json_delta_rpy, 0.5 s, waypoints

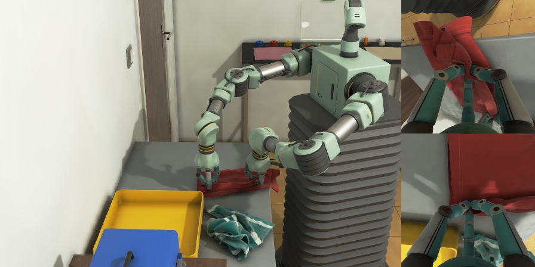R 582 24 831, -1 -2 -100, -77 64 0, 3, tips 0 -2 146, 8 9 146, -10 10 145. L 394 42 832, -6 -37 -93, -3 93 -37, 3, tips 0 11 146, 8 -5 146, -7 -4 147. Base. Camera 1017 1650 1891, -22 -87 -45, -97 26 -2

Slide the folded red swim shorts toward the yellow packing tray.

{"right": {"position": {"x": -1.0, "y": -0.2, "z": 0.8}, "rotation": {"roll": -1.4, "pitch": 0.9, "yaw": -0.1}, "grip": 0.24, "thumb": {"thumb_x": 0.0, "thumb_y": 28.5, "thumb_z": -23.0}, "index": {"index_x": -32.0, "index_y": -23.1, "index_z": -30.3}, "middle": {"middle_x": 28.5, "middle_y": -20.1, "middle_z": -25.0}}, "left": {"position": {"x": 2.8, "y": 2.9, "z": 3.3}, "rotation": {"roll": -17.0, "pitch": 3.6, "yaw": -1.1}, "grip": 0.25, "thumb": {"thumb_x": 0.0, "thumb_y": -27.5, "thumb_z": -18.6}, "index": {"index_x": -33.8, "index_y": 19.2, "index_z": -31.4}, "middle": {"middle_x": 34.9, "middle_y": 19.6, "middle_z": -34.5}}, "base": {"forward": 0.0, "left": 0.2, "turn_left": 0.0}}
